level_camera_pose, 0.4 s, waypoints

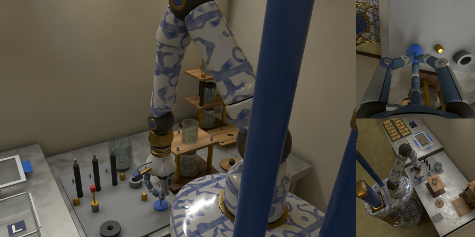R -36 615 741, 0 100 0, -32 0 95, 8, tips 0 -13 145, 9 5 145, -10 6 145. Base. Camera 676, 1 43 90, 100 -3 0
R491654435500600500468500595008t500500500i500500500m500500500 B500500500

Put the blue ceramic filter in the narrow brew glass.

R491646436500600500468500595000t500504498i494497497m506497497
